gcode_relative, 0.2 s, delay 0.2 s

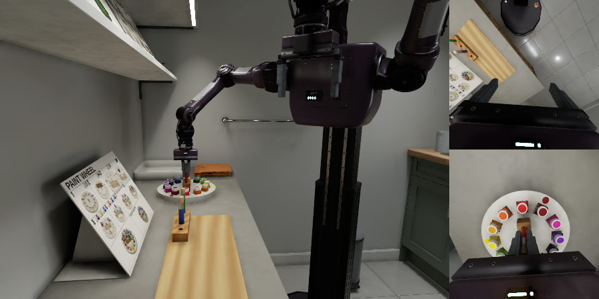R 211 -611 112, 0 0 -100, 70 -71 0, 10. L 490 82 486, 0 0 -100, 0 100 0, 110. Base. Camera 1091 334 470, -77 -62 -18, -63 78 1

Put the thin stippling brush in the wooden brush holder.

T1 G91 G1 X0.0 Y0.0 Z-4.4 A0.0 B0.0 C0.0 S0.0
